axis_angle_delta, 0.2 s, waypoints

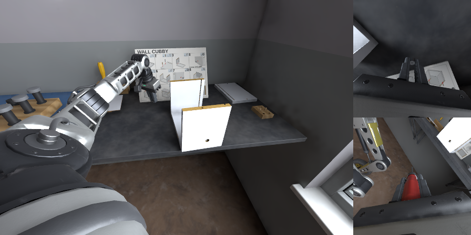R 301 -173 758, 1 93 -37, 63 28 72, 27. L 480 620 862, 26 7 -96, -24 97 0, 12. Base. Head 45 35. Camera 103 62 1214, 57 58 -58, 71 -70 0

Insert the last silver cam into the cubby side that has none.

right position: -0.1 0.0 0.1; rotation: -0.11 -0.87 -0.49 0.2; gripper: 1.7
left position: -0.1 0.0 0.1; rotation: -0.13 -0.99 0.04 0.2; gripper: 0.0
base: -4.6 -0.1 1.8
